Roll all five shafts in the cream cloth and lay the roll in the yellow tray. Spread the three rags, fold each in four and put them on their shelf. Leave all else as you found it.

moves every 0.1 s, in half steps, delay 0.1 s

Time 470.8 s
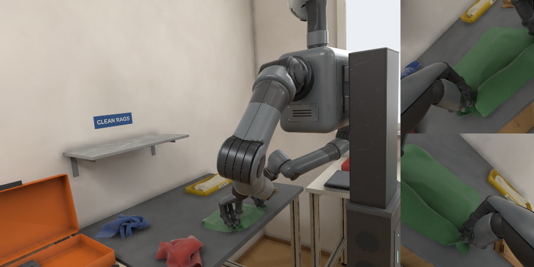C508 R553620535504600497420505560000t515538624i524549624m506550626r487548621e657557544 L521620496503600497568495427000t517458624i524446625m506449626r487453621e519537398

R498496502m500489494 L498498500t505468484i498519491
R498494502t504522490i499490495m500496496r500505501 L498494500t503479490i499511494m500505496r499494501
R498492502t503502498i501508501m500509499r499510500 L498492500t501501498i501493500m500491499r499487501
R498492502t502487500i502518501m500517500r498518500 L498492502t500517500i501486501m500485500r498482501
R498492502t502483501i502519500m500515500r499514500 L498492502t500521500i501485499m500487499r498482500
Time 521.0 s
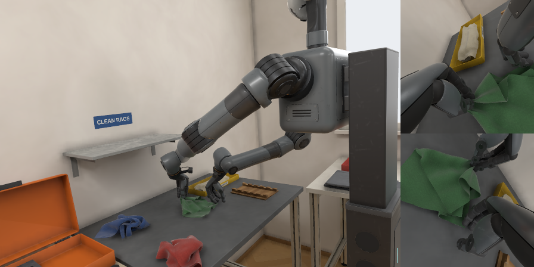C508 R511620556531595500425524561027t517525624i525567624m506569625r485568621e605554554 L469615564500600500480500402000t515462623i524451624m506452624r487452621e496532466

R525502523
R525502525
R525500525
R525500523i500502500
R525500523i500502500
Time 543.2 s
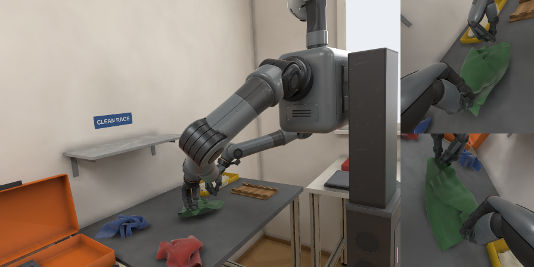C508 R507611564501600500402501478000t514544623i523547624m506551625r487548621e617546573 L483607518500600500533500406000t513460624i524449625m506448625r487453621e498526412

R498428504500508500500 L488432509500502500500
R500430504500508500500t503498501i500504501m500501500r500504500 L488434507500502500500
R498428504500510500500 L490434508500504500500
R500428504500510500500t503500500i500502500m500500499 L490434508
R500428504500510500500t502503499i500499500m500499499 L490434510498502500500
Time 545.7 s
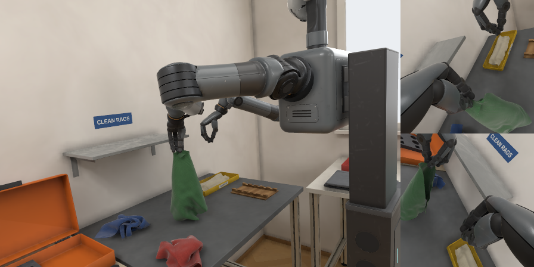C508 R507550567500600500400500506000t515542622i524553625m506552625r487551621e614533583 L474551525500600500527500404000t513460624i524449625m506447625r487453621e488493412

hold
hold
hold
hold
Ri500499500
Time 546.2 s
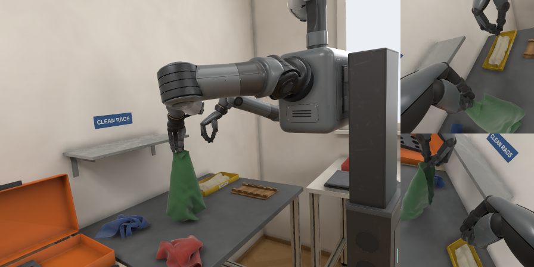C508 R507551567500600500400500506000t515542622i524553625m506552625r487551621e614533583 L474551525500600500527500404000t513460624i524449625m506447625r487453621e488493412

hold
hold
hold
hold
hold
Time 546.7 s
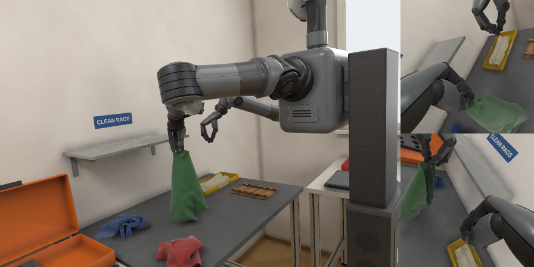C508 R507550567500600500400500506000t515542622i524552625m506552625r487551621e614533583 L474551525500600500527500404000t513460624i524449625m506447625r487453621e488493412

Ri500499499
hold
hold
hold
hold
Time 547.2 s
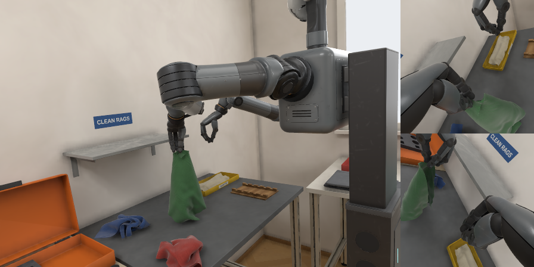C508 R507550567500600500400500506000t515542622i524552624m506552625r487551621e614533583 L474551525500600500527500404000t513460624i524449625m506447625r487453621e488493412

hold
hold
hold
hold
hold
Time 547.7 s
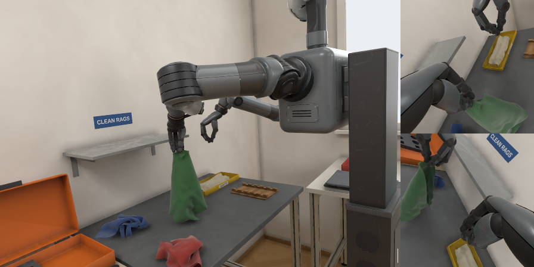C508 R507550567500600500400500506000t515542622i524552624m506552625r487551621e614533583 L474551525500600500527500404000t513460624i524449625m506447625r487453621e488493412

hold
hold
Ri500498500
hold
hold
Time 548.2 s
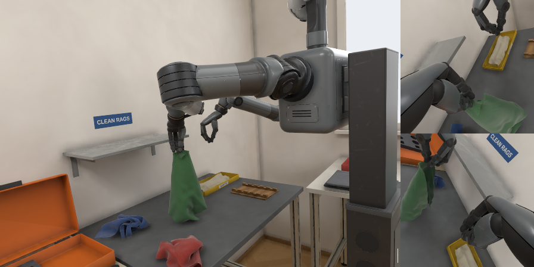C508 R507550567500600500400500506000t515542622i524552625m506552625r487551621e614533583 L474551525500600500527500404000t513460624i524449625m506447625r487453621e488493412

Rm500499499
hold
hold
Rm500499500
hold
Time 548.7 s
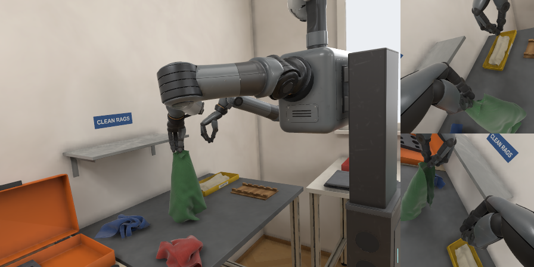C508 R507551567500600500400500506000t515542622i524552625m506551624r487551621e614533583 L474551525500600500527500404000t513460624i524449625m506447625r487453621e488493412

hold
hold
hold
hold
R498506500496502500500i500499500
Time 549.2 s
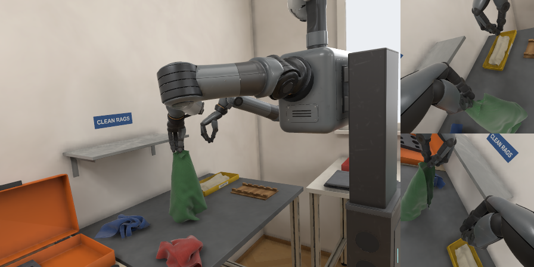C508 R507551567500600500400500506000t515542622i524552625m506551625r487551621e614533583 L474551525500600500527500404000t513460624i524449625m506447625r487453621e488493412

R496514498494506502500t500496500i500505500m500504500r500505501
R496522498492512502500t500485502i501515502m500510501r499514501
R496528498490514504500t500478501i502520500m500523502r498519501
R494534496488516503500i501516500m500516500r499512499
R490540494486520505500i501509499m500510499r499509499
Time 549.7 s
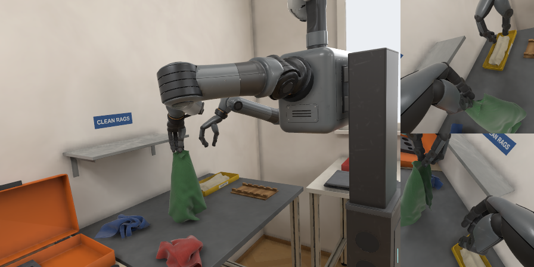C508 R505558566497599490402499518034t515521623i526572625m506571625r485569621e615538580 L474551525500600500527500404000t513460624i524449625m506447625r487453621e488493412

R490544492484522505500
R490546492484522505500t501499500
R490546492484524505500t501500500
R492548494484524505500t501501500i500499499
R492548492484522507500
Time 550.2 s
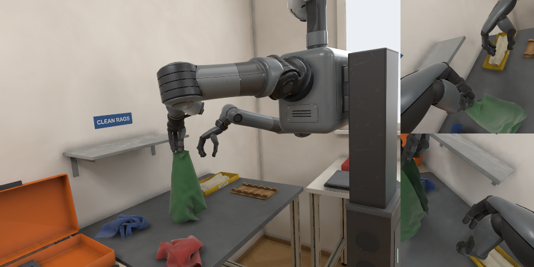C508 R502570563488596476408499539037t516520623i526573625m506573625r485573621e618546573 L474551525500600500527500404000t513460624i524449625m506447625r487453621e488493412

R490548492484522507500i500499500
R490546490484524507500e509524468
R489544488484524509500
R487544485486522509500
R485544481486522511500
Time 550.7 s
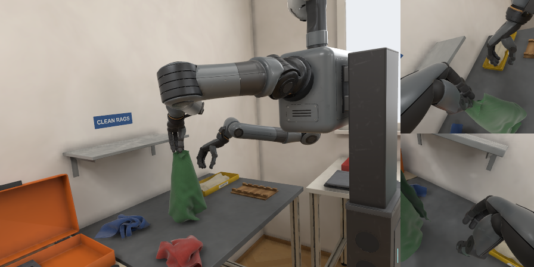C508 R498581560476591466418500557036t516520623i526573625m506573625r485573621e620553563 L474551525499600500527500404000t513460624i524449625m506447625r487453621e488493412

R483542479487522513500
R483542479487522513500
R481540477485522513500
R481540477487522513500
R483538479489522514500e498516456
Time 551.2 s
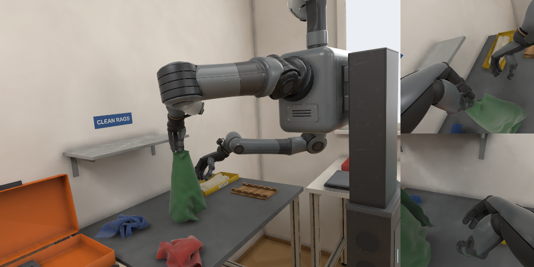C508 R492592554458582461431499573036t516520623i526573625m506573625r485573621e620561548 L474551525500600500527500404000t513460624i524449625m506447625r487453621e488493412

R487534481490520512500e499510472
R489528484490516510500e497506476
R489522486492512510500e495504476
R492518490494510506500e497504484
R496512492496506504500e498502492
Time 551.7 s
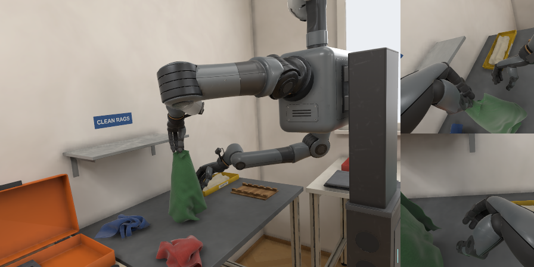C508 R489599550445574461443501582036t516520623i526573625m506573625r485573621e619562541 L474551525500600500527500404000t513460624i524449625m506447625r487453621e488493412

R498506496e500500496
Re500500498
hold
hold
hold
hold
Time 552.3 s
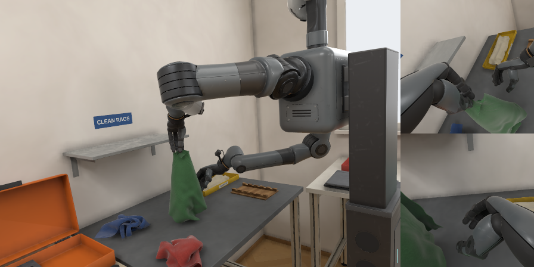C508 R488600550444573461443500582036t516520623i526573625m506573625r485573621e619562541 L474551525500600500527500404000t513460624i524449625m506447625r487453621e488493412

hold
hold
R494498502498498502500t500502501i500497500m500497500r500497500e495496514
R486498501498494504500t500504501i499494500m500494500r500495500e491492528
R484498501498492504500t500505500e489488534
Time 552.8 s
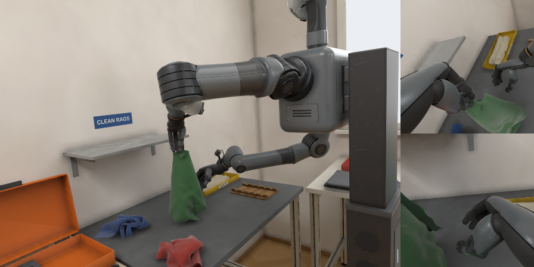C508 R487600550444572459441500581031t517522624i526570625m506570625r485571621e618562544 L474551525499600500527500404000t513460624i524449625m506447625r487453621e488493412

R484498503498492504500t500502500i500499500m500499500r500496500e489488532
R484498503498492504500t501507498i500496499m500498499
R484498501496492504500t500502500i500498500m500499500
R484496499496490504500t500503499i500497499m500498499
R486496501498490504500t500507498i500496499m500497499
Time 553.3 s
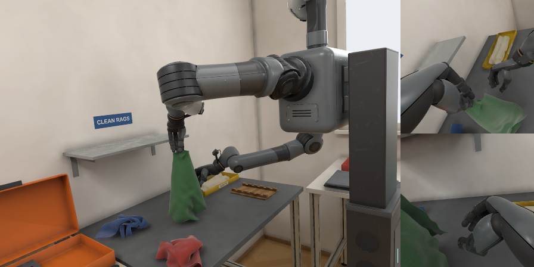C508 R482599549446569452434500575021t517528623i525564624m506566624r486567621e614559551 L474551525500600500527500404000t513460624i524449625m506447625r487453621e488493412

R484496501498492504500t500500501i500501500m500499500
R480496499498492504500t500498501m500501501
R478500495498494504500
R476500489498494502500
R479500483
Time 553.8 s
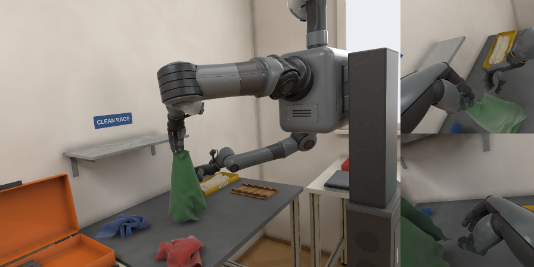C508 R477599548447566447430500571022t517528624i525566624m506566625r486567621e609556554 L474551525499600500527500404000t513460624i524449625m506447625r487453621e488493412

R479502481500498500500
R481504481
R481502479
R483504481
R485502483
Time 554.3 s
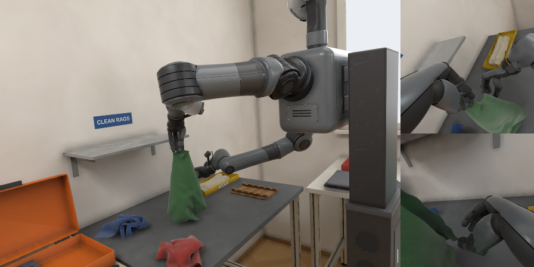C508 R471600543447566447429500570022t517528624i525566624m506566625r486567621e603555549 L474551525499600500527500404000t513460624i524449625m506447625r487453621e488493412

R490502490
hold
hold
hold
hold
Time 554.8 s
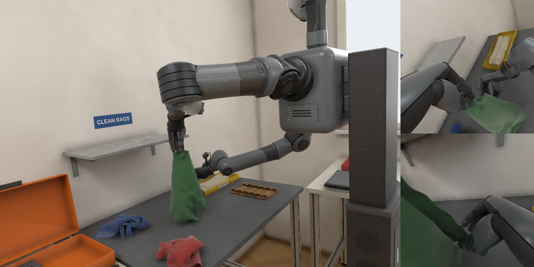C508 R470600542447566447429500570022t517528624i525566624m506566625r486567621e602555548 L474551525500600500527500404000t513460624i524449625m506447625r487453621e488493412

hold
hold
hold
hold
hold
R498498496
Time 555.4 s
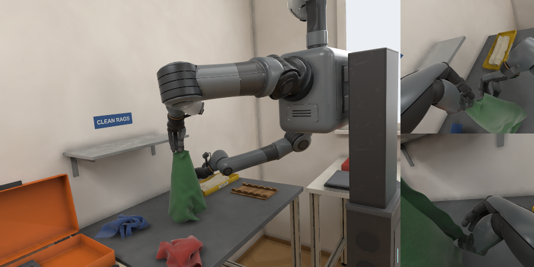C508 R470600542447566447429500570022t517528624i525566624m506566625r486567621e602555548 L474551525500600500527500404000t513460624i524449625m506447625r487453621e488493412

R494498492t500503500i500498500m500497500r500498500
R494498492t500505500i500496500m500495500r500495500
R498498496m500494500
R502500496t500504500i500496500m500494500r500495500
R504500496t500504500i500496500m500494500r500495500
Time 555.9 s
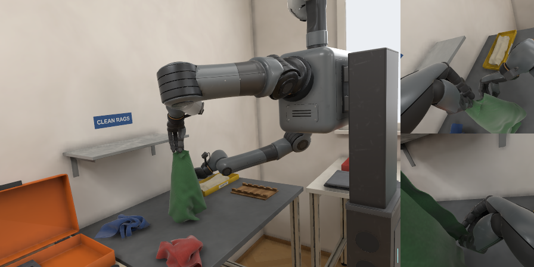C508 R469600540447566447429500570012t517533624i525562624m506560625r486562621e601555547 L474551525500600500527500404000t513460624i524449625m506447625r487453621e488493412

R504500496t500504500i500496500m500494500r500495500
Rt500504500i500496500m500494499r500495500
R502500498t500504500i500496500m500494499r500495500
R502498498t500504500i500496500m500495500r500495500
Rt500505500i500495500m500495500r500495500
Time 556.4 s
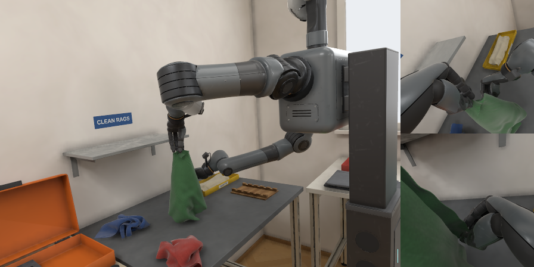C508 R470600539447566447429500570000t517538624i524556625m506551625r487554621e602556546 L474551525500600500527500404000t513460624i524449625m506447625r487453621e488493412

Rt500505500i500495500r500495500
Rt500507499i499495499r500495500
Rt500503499i499494499
Rt501516495i499492497m500494497
Rt503527489i499486494m500490495
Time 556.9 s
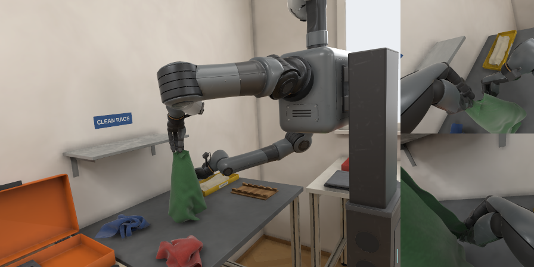C508 R470600539447566447429500570000t517538625i524552625m506550626r487547621e602556546 L474551525500600500527500404000t513460624i524449625m506447625r487453621e488493412

Rt505536483i499482491m500488494
Rm500488493
hold
hold
hold
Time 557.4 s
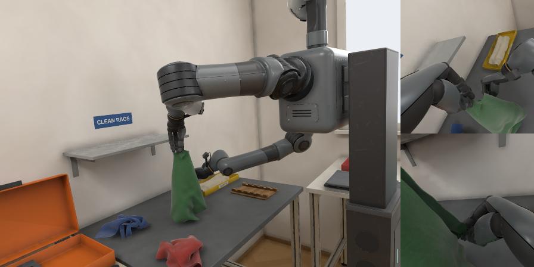C508 R470600539447566447429500570000t516542624i524551625m506550626r487547621e602556546 L474551525500600500527500404000t513460624i524449625m506447625r487453621e488493412

hold
hold
hold
hold
hold
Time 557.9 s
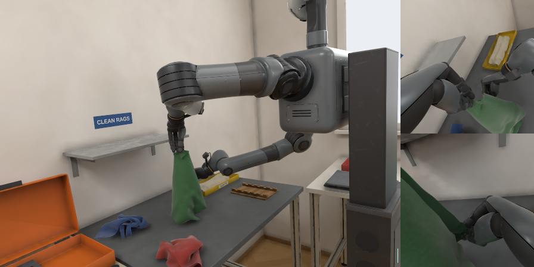C508 R470600539447566447429500570000t516542624i524551625m506550626r487547621e602556546 L474551525500600500527500404000t513460624i524449625m506447625r487453621e488493412

hold
hold
hold
hold
hold
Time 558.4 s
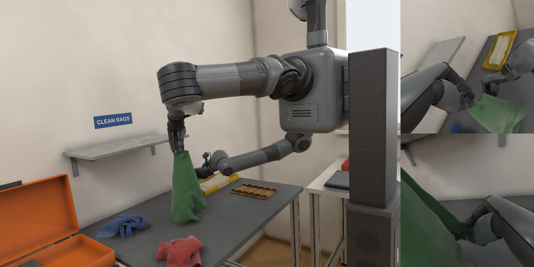C508 R470600539447566447429500570000t516542624i524551624m506550626r487547621e602556546 L474551525500600500527500404000t513460624i524449625m506447625r487453621e488493412

hold
hold
hold
hold
hold
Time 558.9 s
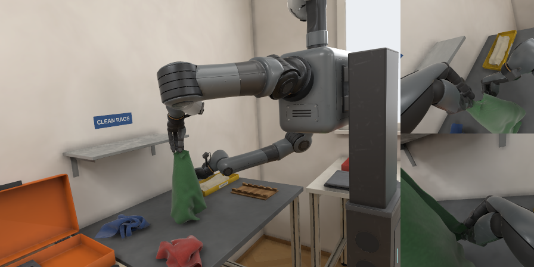C508 R470600539447566447429500570000t516542624i524551624m506550626r487547621e602556546 L474551525500600500527500404000t513460624i524449625m506447625r487453621e488493412

hold
hold
hold
R510496506502500498500 L500498500500504500500
R519492515506500494500 L500498500500510500500
R529486521508500492500e525496535 L500498500500514500500
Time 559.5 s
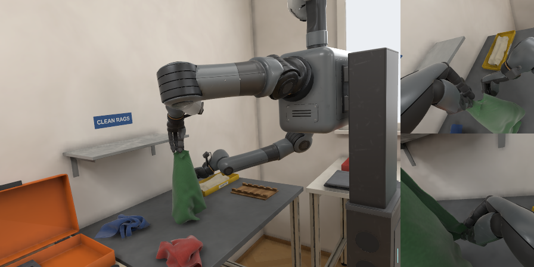C508 R472599541449569448429500570000t516542624i524551624m506550626r487547621e604556548 L474551525500600500524500403000t513460624i524449625m506447625r487453621e488493412

R537482526510500488500 L502500500500518500500
R543478530513498487500 L502500502500520500500
R543474532515498485500 L500500500500522500500
R539470530517498485500 L500498500500522500500
R537468526517496485500 L500498500500522500500
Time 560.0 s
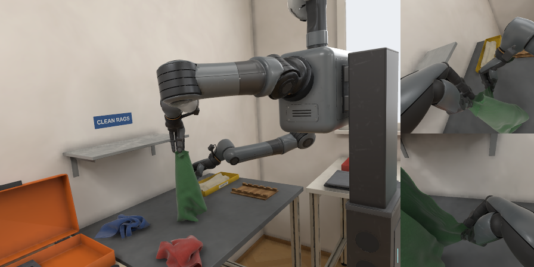C508 R483593549458580458428499570000t516542624i524551624m506550626r487547621e612554559 L474551525500600500505500400000t512459623i524449625m506447625r487453621e487492413

R535468524515496485500 L500500500500522500500
R531466521515498485500 L500500500500522500500
R529464521517498485500 L500500500500522498500
R529464521517496485500 L500500500500522498500
R527464519517496485500e499474534 L500500500500522500500
